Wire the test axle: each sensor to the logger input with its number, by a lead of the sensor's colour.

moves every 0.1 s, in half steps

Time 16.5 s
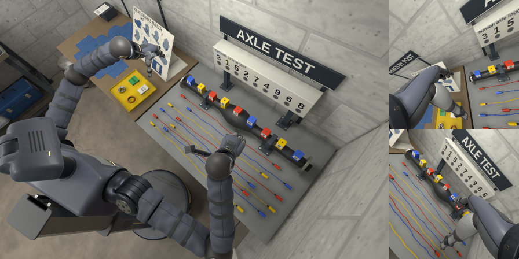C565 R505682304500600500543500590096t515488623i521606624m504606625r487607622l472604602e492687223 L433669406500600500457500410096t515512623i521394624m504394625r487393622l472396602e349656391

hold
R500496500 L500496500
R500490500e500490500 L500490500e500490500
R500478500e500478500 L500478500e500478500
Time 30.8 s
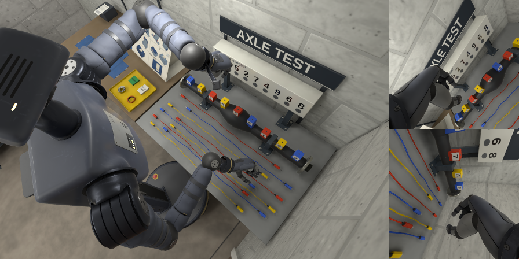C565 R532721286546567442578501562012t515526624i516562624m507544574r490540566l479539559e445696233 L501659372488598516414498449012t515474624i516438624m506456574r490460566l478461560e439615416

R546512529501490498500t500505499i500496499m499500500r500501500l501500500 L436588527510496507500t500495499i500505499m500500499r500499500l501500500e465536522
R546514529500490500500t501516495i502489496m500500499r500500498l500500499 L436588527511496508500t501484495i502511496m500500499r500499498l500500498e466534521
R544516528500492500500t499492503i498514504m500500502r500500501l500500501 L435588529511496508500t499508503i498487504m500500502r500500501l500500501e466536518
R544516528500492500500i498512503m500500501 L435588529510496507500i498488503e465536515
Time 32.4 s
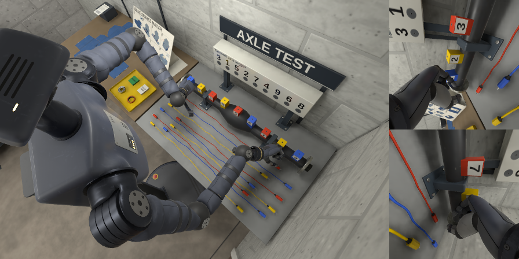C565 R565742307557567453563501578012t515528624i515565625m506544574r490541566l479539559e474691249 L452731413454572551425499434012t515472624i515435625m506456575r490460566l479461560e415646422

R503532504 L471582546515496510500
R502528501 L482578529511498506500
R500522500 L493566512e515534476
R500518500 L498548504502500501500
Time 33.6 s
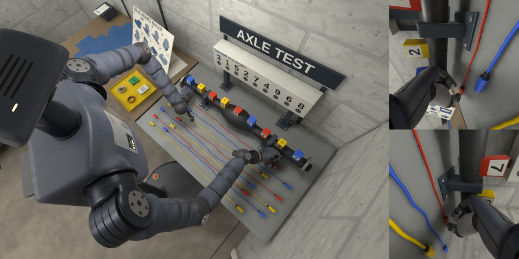C565 R565752306558567454563500578004t515532624i516560625m506544574r490541566l479539559e474692252 L448752418449567554427499432006t515468624i515437625m506456574r490460566l479461560e418658415

R499528497t502518494i503482493m500500497r500500497l501500497 L499528497501500498500t500498500i500501500m500501500r500499500l500500499
R500516500t499498501i499503502m500500501r500500501l500500501 L501516498t501493498i501506498m500500499r500500499l500500499
Rt502501500i499501500m500500501r500500501l500500501 L500506500500500500500t502487496i502512496m500500497r500500497l501500498
Rt504500500i500499499m500500499r500500499l500501500 Li502514495m500500497
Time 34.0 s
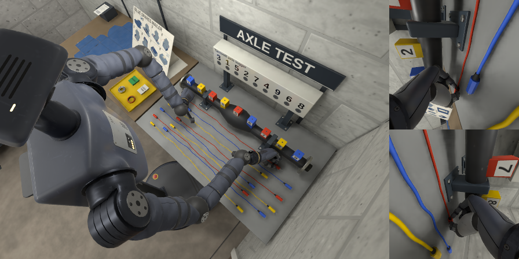C565 R565755307558567454563500578001t513535623i516558624m506544573r490540565l479539559e474691254 L448755418450567555427500432001t515464623i516441624m506456571r490460563l479461557e418661412

Rt503505499i501495499m500500497l500500498 Lt502490496i502511496m500500497r500500497l501499497
R501504498i501496499m500500497r500500497 Lt502488496i502512496m500500497r500500497
Rl500500498 Lt502486495i502514495m500500497l500500498
Rt503506499 Lt503485494i503515494m500500497r500500497l500500498
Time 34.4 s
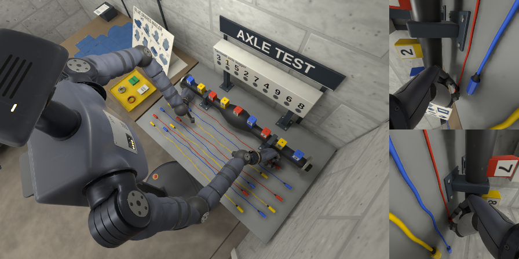C565 R565755307558567454563500578001t513535623i516558624m506544570r490540562l478540556e474691254 L448755418450567555427500432001t514464623i516441624m507456568r490460560l479460555e418661413

Rt503507499i500495499m500500498r499501499 Lt503484494i503516494m500500497l500500498
Rt503508498i500494498r499501499l501500499 Lm500500497r500499497l500499498
Rt503509498i501492498m500500498r500501498
R501502498t503510497i501491497m500500498l500501498 L501498498t503484495m500499498l500499498
R498488495t504511497i502490497m500500498r500501498 L497484496m500499498r499499499
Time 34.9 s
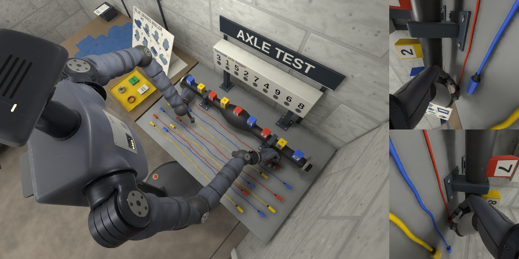C565 R565754307558567454563500578000t512536623i516557625m507544568r490541560l479540555e474691254 L448755418450567554427500432000t515464623i516441624m507456564r490459557l478459552e418661413

R496470491t504513496i502488496m500500498 L497464494
R491446491504502502500r500500498l500500499 L498440487499504502500t502490497i501510497r500499499l500499499e497464523
R486428492509506505500r500500499 L501426478498508504500t501495498i500506498r500499499e500458525
R481422497518508509500t501508497i501492497m500500499 L513418466498516508500t502494498e507456522
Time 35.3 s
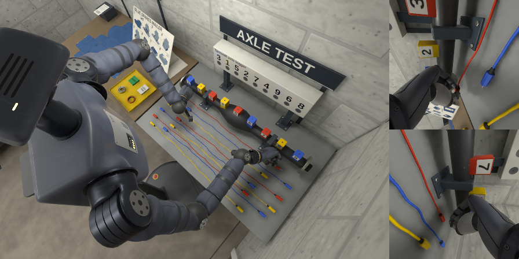C565 R563744305556570455564499577000t515541622i517552623m507544566r490542558l478541553e472692248 L448744415451567555425499434001t515464623i516441625m507455563r490458556l478458550e417654417

R481422501526510511500t500498502i499502502m500500508r500498508l501498507 L526418455495524513500t501492497i501509497e517458516
R484430505529512513500 L537424452494530515500t502489496i502511496
R486440509528514515500t501500502i500500502r500499506 L542434452494532515500t501487496i502512496
R485448510528514515500t501503500i501497500 L544440451493532517500t502489497i502511497
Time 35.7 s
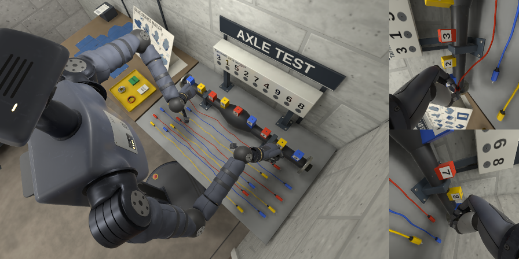C565 R559730307545582466571490570000t515540624i516554626m507544573r490540566l479539560e470693244 L455728405457565563413489452001t516464623i516441624m507455563r490457556l478458550e421646420

R488460510526510511500i501496498 L538450459494528515500t501495498i501506498r500499500
R494480503514506508500t501512496i502487495m500500498r500501498l500501498 L520472479
R497494501504502502500t501511496i501489496m500500497r500500497l501500497
Rt500504499i500496499m500500497r500500497l501500497 Lt501493498
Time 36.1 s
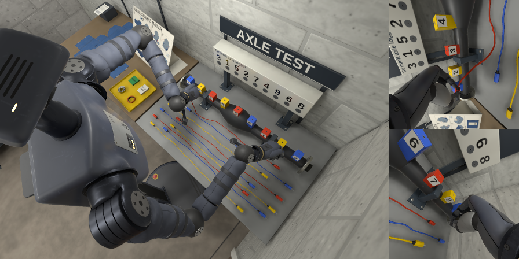C565 R557725308539588474575487565000t515542624i517552625m507544572r490540564l479539558e469693244 L461721400460564566409482463002t516465623i516441624m507455563r490457556l478458550e425642420

Rm500500497r500500497l501500497
Rt501503499m500500497r500500497 L500500500
Rm500500497
R503506499496498498500t501502499i501499500m500500499r500501500
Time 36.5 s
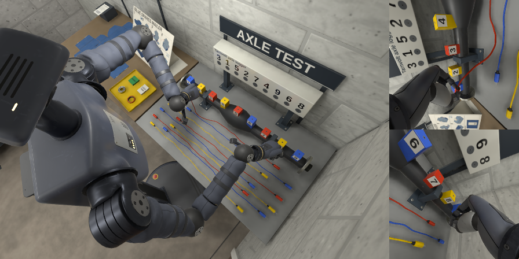C565 R557725308539588474575487565000t515541624i517552625m507544568r490540561l479539555e469693244 L461721400460564566409482463002t516465623i516441624m507455563r490457556l478458550e425642420

R508518498493496496500t501495499i500506500m500500503r500500502l500500501
R514532496488494493500t500488500i499512500m500500505r499501503l500500503
R517544493482492491500t500487500i498513500m500500505r499501504l500500503
R520554492477490488500r500500502l500500503
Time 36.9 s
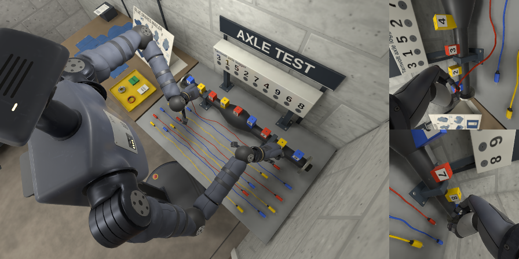C565 R560732307545583466571490570010t515529624i516564626m507544573r490541565l479539558e470693244 L461721400460564566409482463002t516465623i516441624m507455563r490457556l478458550e425642420

R522562493473488488500r500500502
R518564496473488488500t500499500r500499501
R513558498477488488500
R505548498482490491500
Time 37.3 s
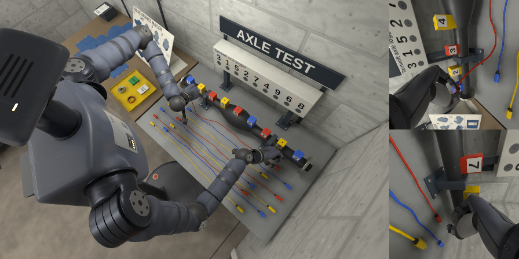C565 R564745306555571456564498577013t515527624i515566626m507544574r490540566l479539560e472692248 L461721400460564566409482463002t516465623i516441624m507455563r490457556l478458550e425642420

R500536500486492492500
R500520500491496495500
R500508500
hold
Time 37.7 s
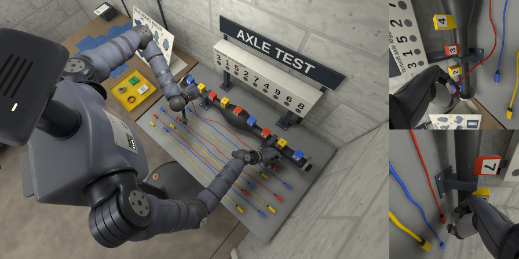C565 R565748305558567454562500579013t515527624i515566626m507544574r490540566l479539560e472692250 L461721400460564566409482463002t516465623i516441624m507455563r490457556l478458550e425642420

hold
R498502499i500499500
R498516499500498500500t500504500i500496500
R498530499
R498534499
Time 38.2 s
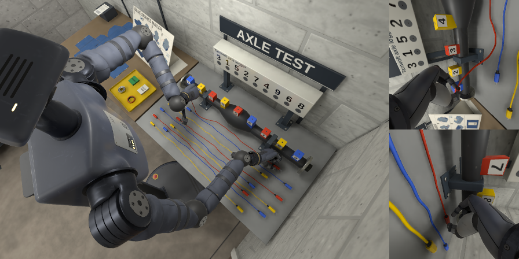C565 R564752305559567455561500579008t515530624i515563626m507544574r490540566l479539560e472692251 L461721400460564566409482463002t516465623i516441624m507455563r490457556l478458550e425642420

R500528500i500496499
R501516498t501507498i502490497m500500498r500501498l500500498
Rt500501500i500498500m500500501r500501500l501500500
R498500499t501506498i501494498m500500499r500500499l500500499
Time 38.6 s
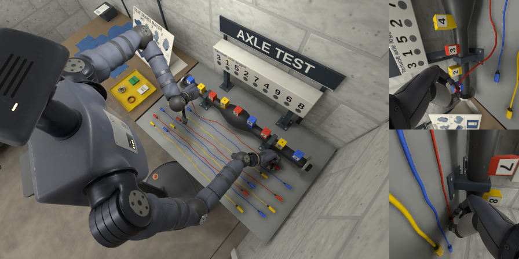C565 R564755305559567455561500579005t515532624i516559625m507544573r490541565l479539559e472692252 L461721400460564566409482463002t516465623i516441624m507455563r490457556l478458550e425642420

Rt501511497i502489496m500500497r500500497l500500497
Ri502488496l501500497
Rt501511497m500500497r500500497
Rt500508498i501492498m500500497r500500497l501501498
Rt501506498i501494498m500500497l500500498
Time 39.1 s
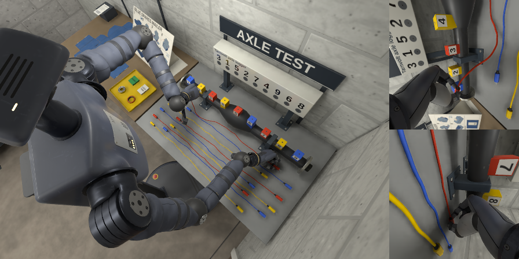C565 R564755305559567455561500579003t515533624i516557625m507544569r490540561l479539555e472692252 L461721400460564566409482463002t516465623i516441624m507455563r490457556l478458550e425642420

Rm500500497r500500497l500500498
Rm500500497r500501497l500500498
R500498500m500500497l500501498 L501498498
R497482496 L506494492500504500500
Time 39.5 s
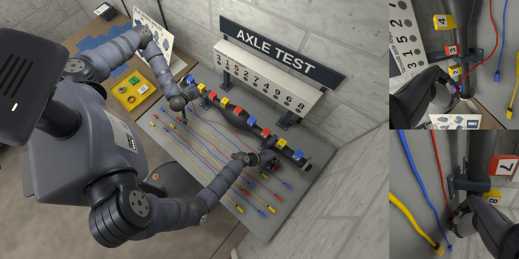C565 R564755305559567455561500579003t515533623i516558625m507544565r490541558l479540553e472692252 L461721400460564566409482463002t516465623i516441624m507455563r490457556l478458550e425642420

R494460494m500501498r500501498l500501499 L513486484500510500500
R490438493505502503500 L519480476499514497500
R487422495513506505500 L524476472499516497500
R484418500522510510500m500500499r499501499l500501499 L530470466499520497500
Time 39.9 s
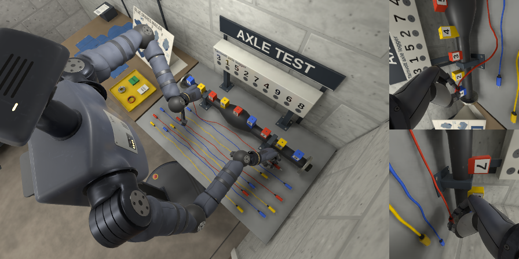C565 R562743304557570457563498578004t516533623i516558625m507545563r490542556l478541551e470693246 L465717396467565569406483471002t516465623i516441624m507455563r490457556l478458550e427641419

R483422507526512514500t500509498i501492497e497500476 L533466459497524496500
R482430508530514516500t501511497i502490496e500500484 L537464456498526495500e527478492
R484438509532514517500t501513497i502488496 L540462455498528495500t500493499e530474491
R485446510532514517500t501507498i501494498r500501500 L541462456497528496500
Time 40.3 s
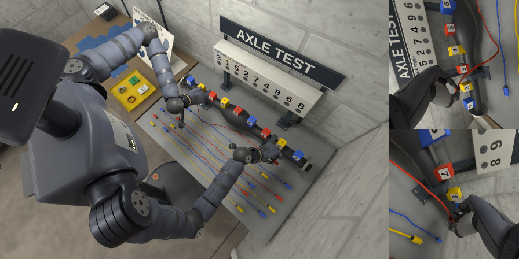C565 R558729306545584469570489570003t515533624i516557624m507545563r490543556l478542551e469693242 L473710387483566573402486490002t516465624i516441624m507455563r490457556l478458550e433637417

R485450510531514514500 L542462459497526496500
R484454512531514514500 L545464463498526495500
R485454515530514516500 L547464468500528496500
R489454517532514517500 L551466473499528497500e518464496
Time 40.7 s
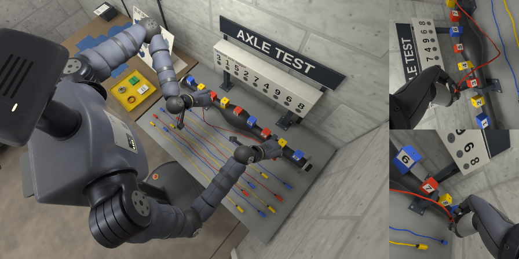C565 R554719310532594485579482559004t515533624i516558625m507545563r490543556l478542551e468694244 L483702379500567574401489510002t515465624i516441624m507455563r490457556l478458550e437632416

R491456518533514515500e505498507 L554468479497528496500
R491460520531514514500e513496500 L558472485497528496500
R495462522530514516500e512496507 L560472489498528495500t501492498i501508498
R497464528532514517500e513496509 L562472495498528495500
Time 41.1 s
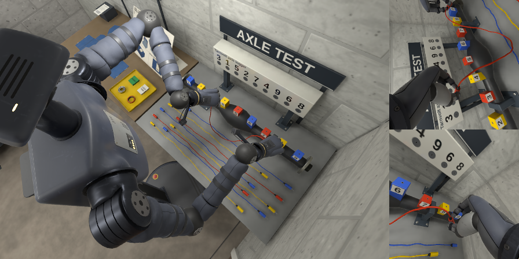C565 R552711315520598505586480546004t515533624i516558625m507545563r490543556l478542551e469693245 L496695375517568572405492530002t515465624i516441625m507455563r490457556l478458550e439624416

R497464530532514517500e517494507 L564474498498528495500t501490497i501510497
R498468533531512514500e520494504 L564474498497528496500t501488496i502512496
R501472537531512514500e520492504 L565474496497528496500t501486495i502514495
R504476539532514517500e520492506 L566478499497528494500t502484494i503516494
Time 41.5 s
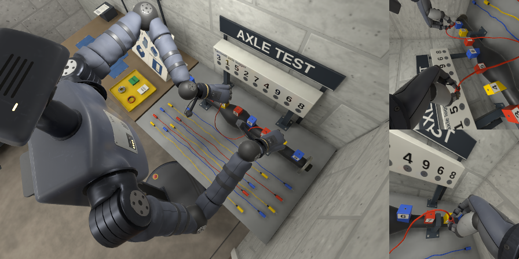C565 R551704323511596526592481533004t515533624i516558625m507545563r490543556l478542551e473692246 L511690374533568566413495549001t515464624i516442625m507455563r490457556l478458550e438618417

R504478539532514517500e518492509 L567484502497528494500t502482493i503517493
R506484540533514515500e514496508 L566498508497526496500
R506494540533514515500e509496505 L567512515497526496500i503518493
R506506535531514514500e505498503 L557530521497522496500
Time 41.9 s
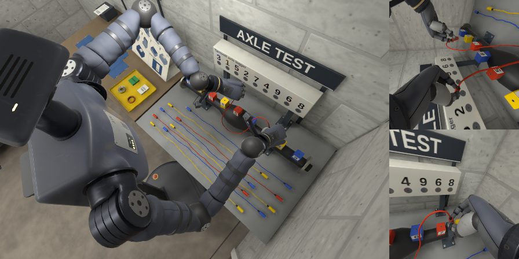C565 R552700332504588548597486519004t515533624i516558625m507545563r490543556l478542551e476691248 L526689376547567557424498565000t515464624i516442625m507455563r490457556l478458550e439616417

R505522532531514514500e497500501 L545544526499516497500
R506544526527512512500e492504498 L531546526499512497500
R507558517521508511500e494502490 L522540523499508497500
R504558509516506508500e494502490 L514534516498504499500t502485495i503515494
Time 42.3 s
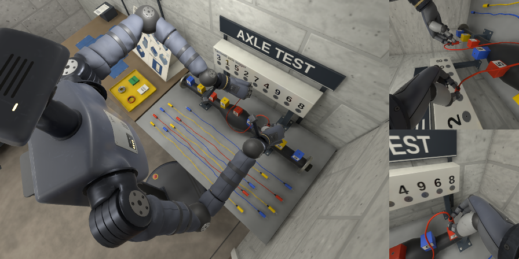C565 R554708338500577563599493508004t515533624i516558625m507545563r490543556l478542551e475691248 L534698381553567552430500572000t515464624i516442625m507455563r490457556l478458550e439622416

R504546502512504504500t501508498i501493498 L510524510500504500500t502491498i502510497
R501526498t501507498i501494498 L506512506t501493498i501508498
hold
hold
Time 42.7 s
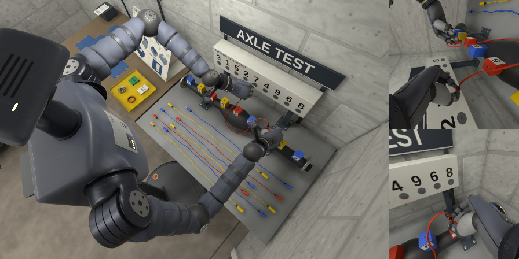C565 R554714339500574567600494506004t515533624i516558625m507545563r490543556l478542551e474691247 L536701382554567551432500573001t515465624i516441625m507455563r490457556l478458550e439624416

hold
hold
R504506500503500504500 L505496503494496503500
R507510499506500506500 L510492507489492508500
